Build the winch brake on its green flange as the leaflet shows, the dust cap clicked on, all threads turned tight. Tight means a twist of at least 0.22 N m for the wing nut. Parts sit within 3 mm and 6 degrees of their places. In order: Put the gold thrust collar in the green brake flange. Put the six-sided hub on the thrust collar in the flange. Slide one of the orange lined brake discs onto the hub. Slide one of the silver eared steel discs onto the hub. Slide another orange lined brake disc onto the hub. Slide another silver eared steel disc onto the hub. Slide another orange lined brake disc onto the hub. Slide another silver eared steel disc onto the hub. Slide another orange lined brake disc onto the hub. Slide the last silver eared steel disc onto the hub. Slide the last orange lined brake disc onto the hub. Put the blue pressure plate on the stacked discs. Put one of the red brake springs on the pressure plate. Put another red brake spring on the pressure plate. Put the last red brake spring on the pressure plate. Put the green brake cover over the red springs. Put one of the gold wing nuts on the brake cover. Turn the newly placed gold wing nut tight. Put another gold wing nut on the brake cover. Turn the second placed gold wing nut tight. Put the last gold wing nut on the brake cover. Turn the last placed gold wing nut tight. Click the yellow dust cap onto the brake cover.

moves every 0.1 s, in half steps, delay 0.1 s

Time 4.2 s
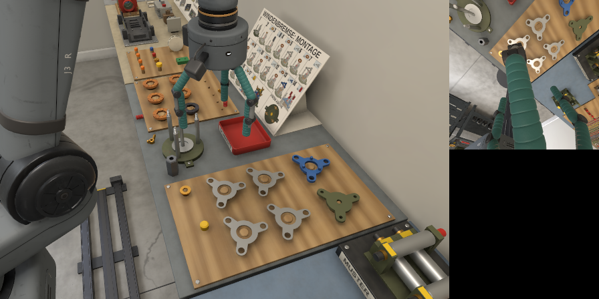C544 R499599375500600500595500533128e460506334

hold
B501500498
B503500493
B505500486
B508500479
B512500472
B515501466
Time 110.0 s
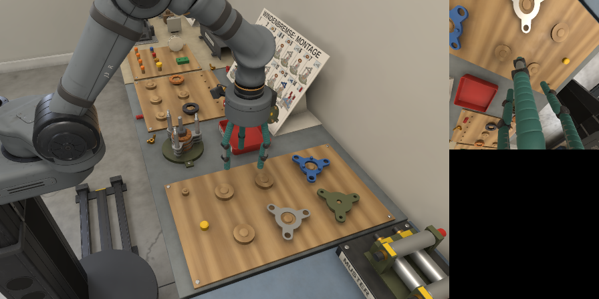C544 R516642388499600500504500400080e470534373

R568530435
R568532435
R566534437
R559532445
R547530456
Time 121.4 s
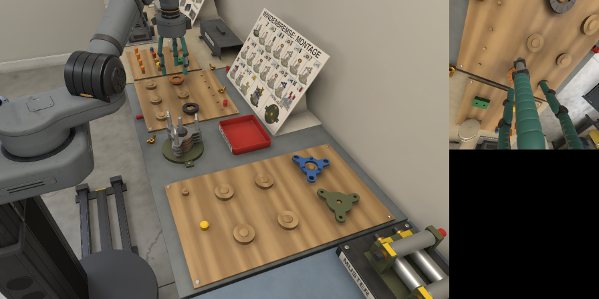C544 R457652525499600499501499400076e444564471

R501508517
hold
hold
hold
R500518500500498500500
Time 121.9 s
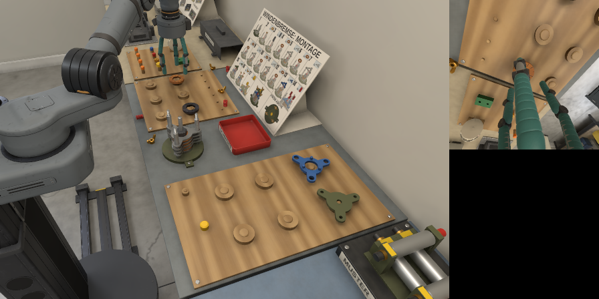C544 R457655530500600500500500400076e443568475

R500534500
R500542500500498500500
R502538501
R501528498
R500516500503498499500
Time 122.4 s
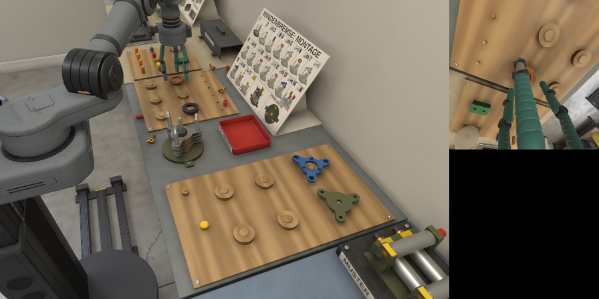C544 R457663530500600499501499400076e443572475

R500508500
R500502500500500500500
hold
R500500500500500500474
hold
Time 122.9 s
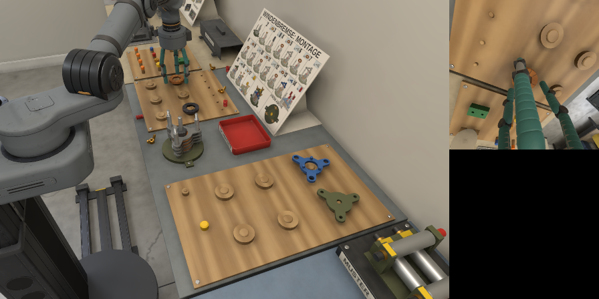C544 R457665530500600500502500400076e443573475

hold
hold
hold
hold
hold
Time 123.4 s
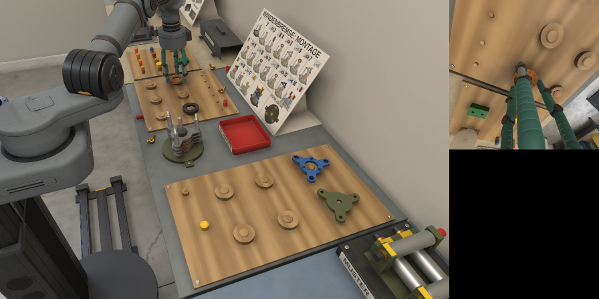C544 R457665530500600500502500400059e443573475

hold
R502500501500500500490
hold
R500500500
hold
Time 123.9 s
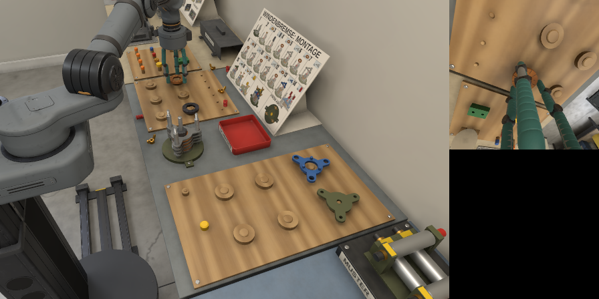C544 R457665530500600500502500400058e443573475

hold
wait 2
R500484500
R501466496
R504452474
R506450447
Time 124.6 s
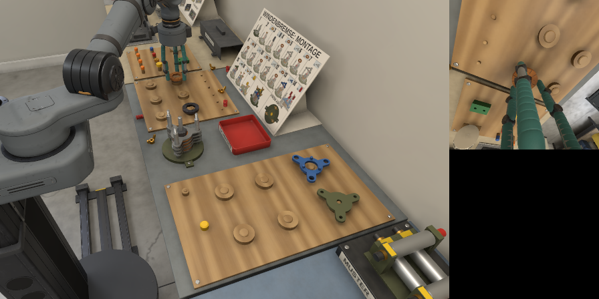C544 R457660529500600500502500400058e443570474

R509446423
R514446408
R513448404497498501500
R512450401
R512452401e510446413
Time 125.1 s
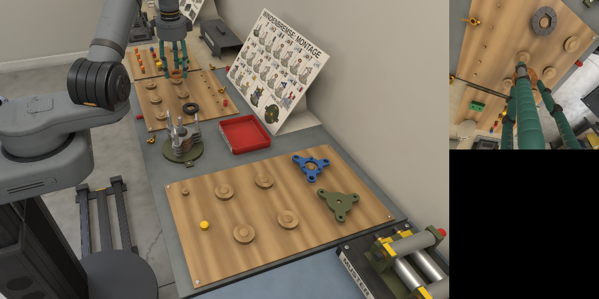C544 R460646507501600501503501400058e447552456

R512454399
R515456398
R515458398
R512460399497498501500
R513462397
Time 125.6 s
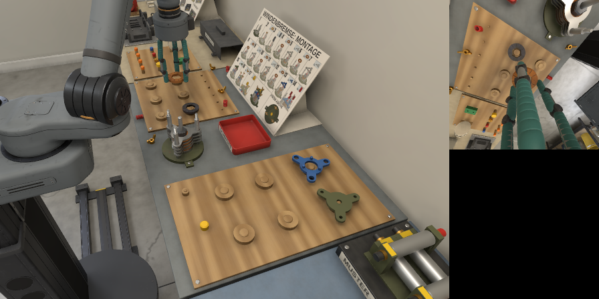C544 R464634480501600501503501400058e448537430

R513466395
R514470393
R514476393
R515484391
R514502393497498501500
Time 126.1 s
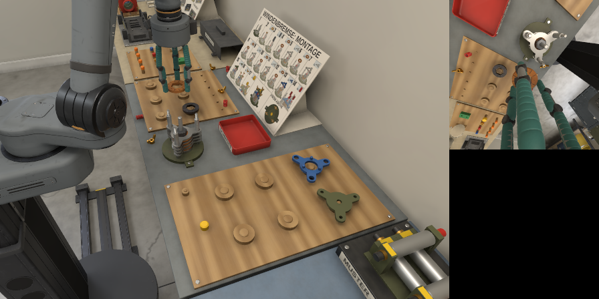C544 R468626452501600501503501400058e447526405

R514520402
R510540432
R505554462
R502558486
R501554496
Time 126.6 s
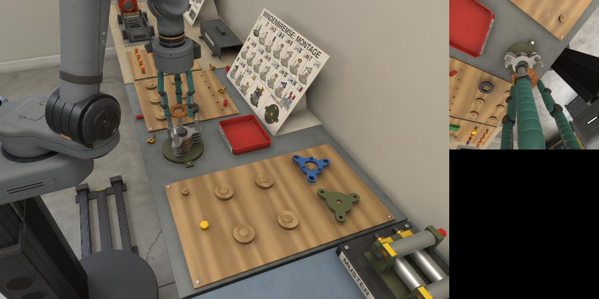C544 R470635433500600500504500400058e447524392

R501552498
R500550500
R500536500
R500520500
R500508500
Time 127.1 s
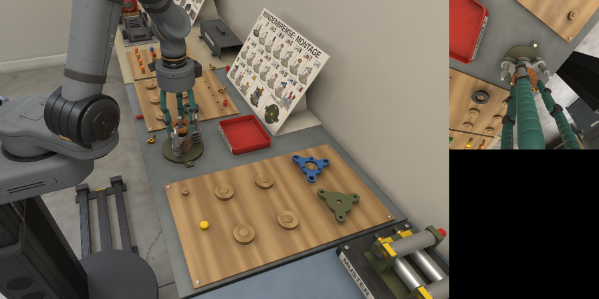C544 R471648433500600500504500400058e451529399

hold
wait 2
R500502500
R499504502
R499508502
R500508500
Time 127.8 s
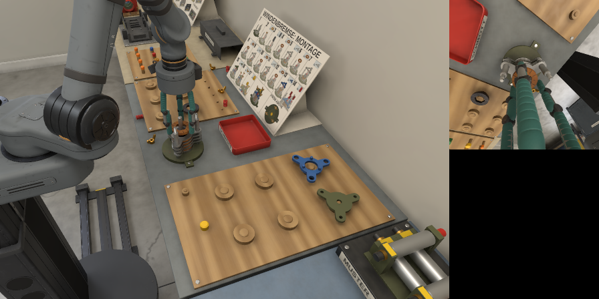C544 R470649433500600500504500400058e451529400

R500508500
R500508500e502512501
R500506500
hold
hold
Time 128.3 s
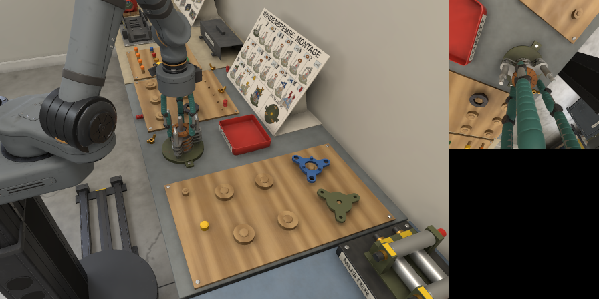C544 R470651433500600500504500400058e452531401

hold
R500504500
R500508500500500500511
hold
R500502500
hold
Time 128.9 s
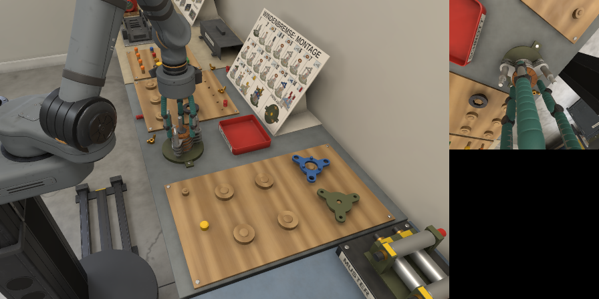C544 R470652433500600500504500400064e452532401

R500498500
R500482500
R500462500
R500442500
R500430500
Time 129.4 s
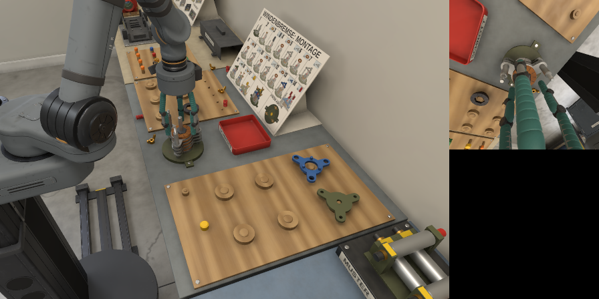C544 R470648433500600500504500400069e451530399

R500426500
R500430500
R500444500
R500458500
R500476500
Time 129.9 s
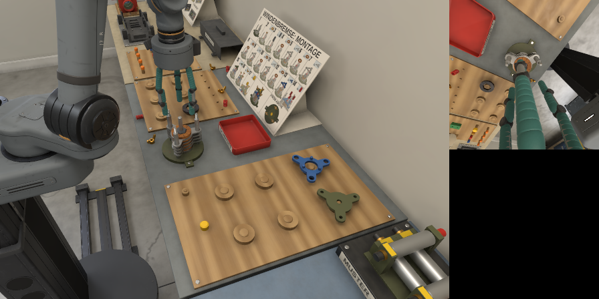C544 R470630433500600501504501400069e445523389

hold
hold
hold
B500499500
B500490500
B500475500
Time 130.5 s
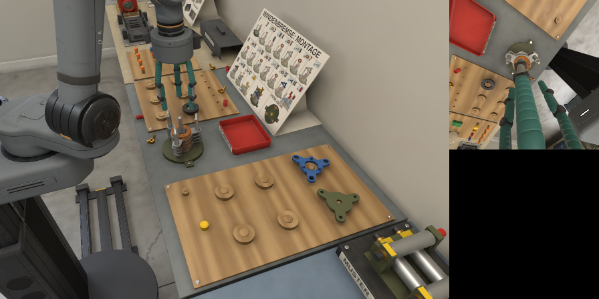C544 R471627433500600500504500400069e445523388

B499460500
B499452500
B499453500
B499463500
B500479499
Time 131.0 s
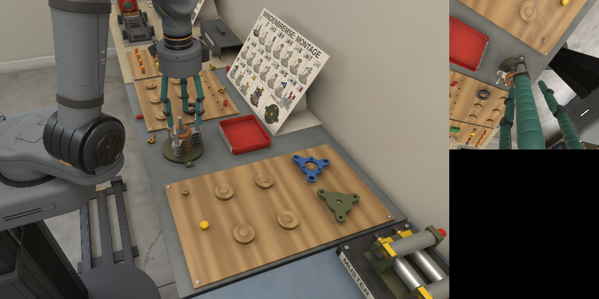C544 R477627413500600500504500400069e451523370

hold
hold
hold
hold
hold
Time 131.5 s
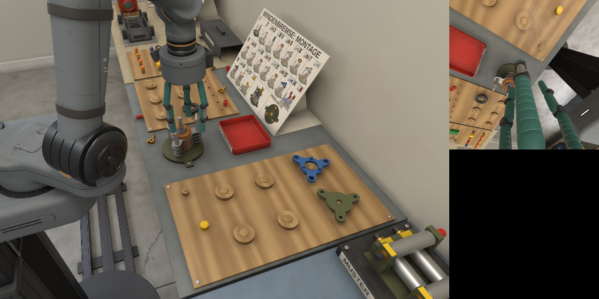C544 R479627409500600500504500400069e453523365

hold
hold
R535512500500500500511
R573526500
R595534498
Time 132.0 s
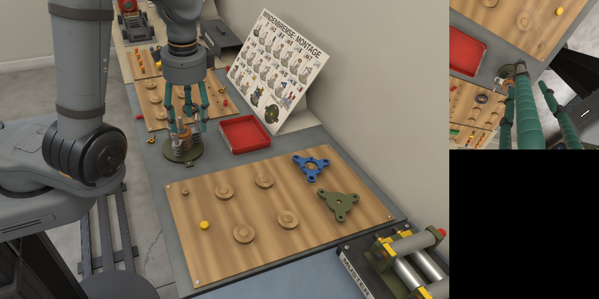C544 R482627409500600500504500400071e455524366

R601536498
R601534498
R603534498
R605536499
R604536501
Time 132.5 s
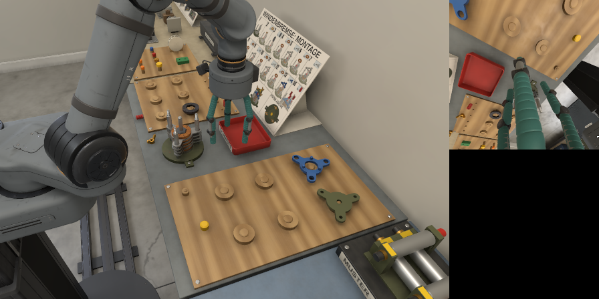C544 R508637408499600500504500400080e472532374

R605534499
R605532499501500496500
R604532501
R604534501
R604534501
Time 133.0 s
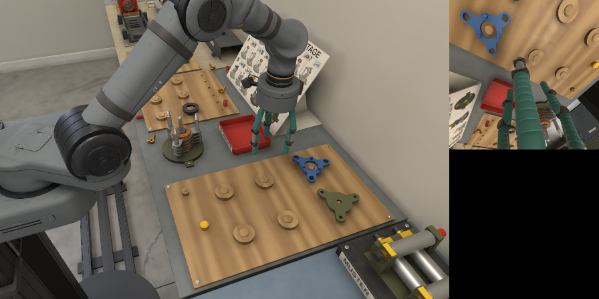C544 R536646408499600500504500400080e491546380

R604532501
R596526500
R582522500
R560514502
R539508502
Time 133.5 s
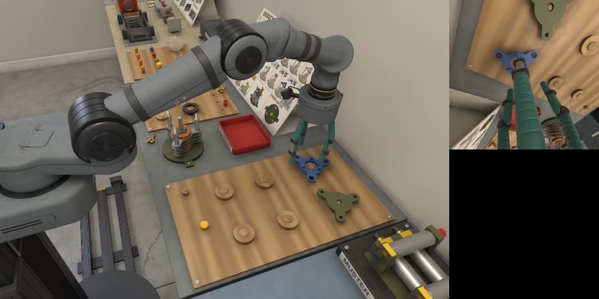C544 R561654407499600500504500400080e508568386

R520504502
hold
hold
R502498501
hold
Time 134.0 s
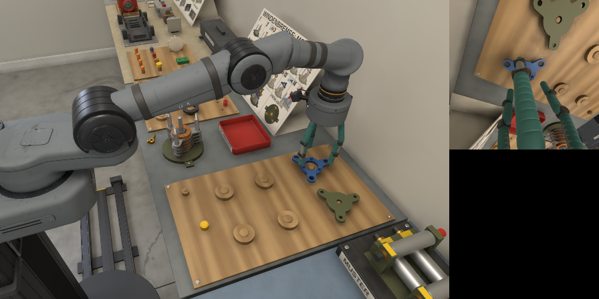C544 R566655407500600500504500400080e511576388

hold
R500518500
R499534497
R499542497
R501540498
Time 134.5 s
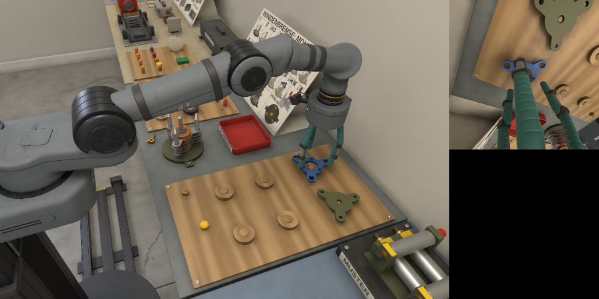C544 R566659407500600500504500400080e511577388

R500528500
R501516498500500500500
R501506498
hold
R500500500500500500474
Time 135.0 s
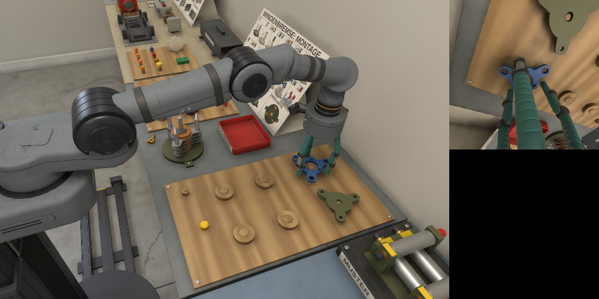C544 R566665407500600500504500400080e511580388

hold
hold
hold
hold
hold
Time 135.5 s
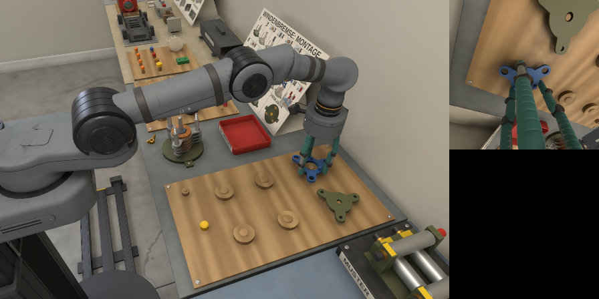C544 R566665407500600500504500400064e511580388

hold
hold
hold
hold
R500484500
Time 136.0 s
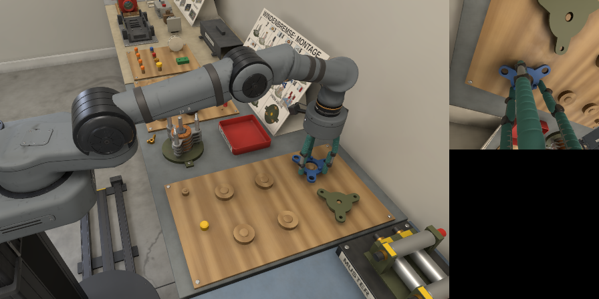C544 R566665407500600500504500400063e511580388

R497464501
R480450504
R459444510e476430490
R438442517
R421444520
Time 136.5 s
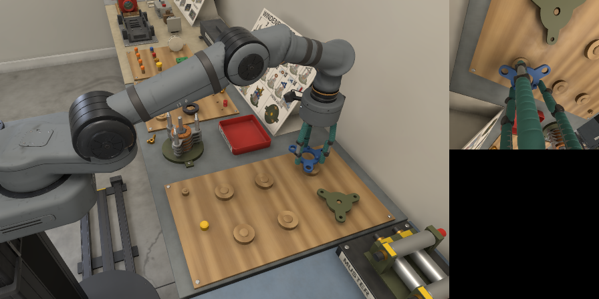C544 R561654408501600500504500400063e508570387

R411450523
R408454526
R408458526
R409462524
R406466526
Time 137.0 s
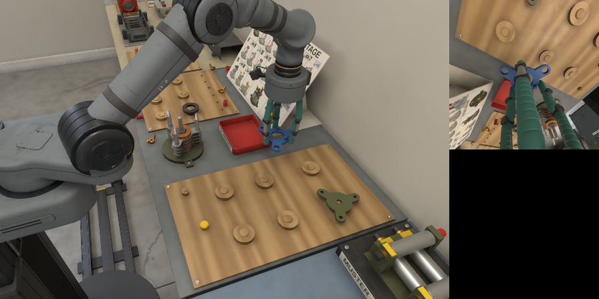C544 R537642415501600500504500400063e492548384

R406468526
R406470527
R406474527
R404478527
R401482528
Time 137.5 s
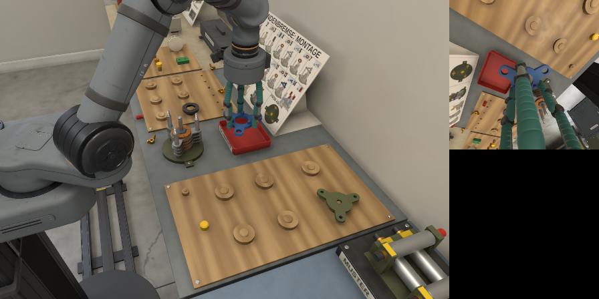C544 R512634422501600500504500400063e476535383

R403490529
R406496527
R417504525
R435508520
R459508512
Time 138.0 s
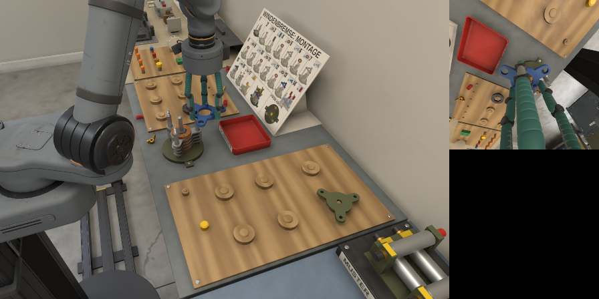C544 R487632429501600500504500400063e462529384

R475506507e492506500
R487504502
hold
hold
hold
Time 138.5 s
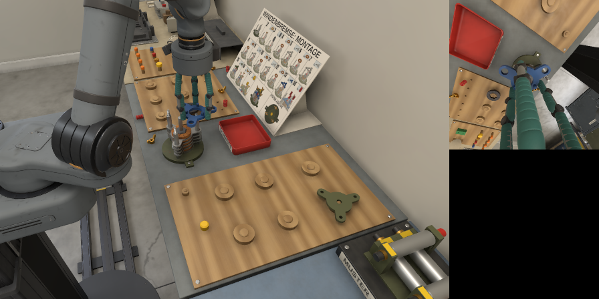C544 R483634430500600500504500400063e460530384

hold
R487502502
R469506505
R455508509
R451506510
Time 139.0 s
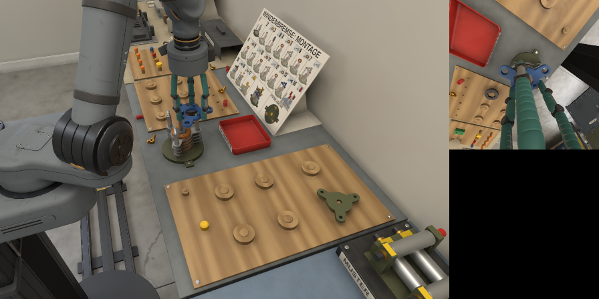C544 R478635431500600500504500400063e459530385

R460504508
R474504504499500502500
R487506502
R496510501
hold
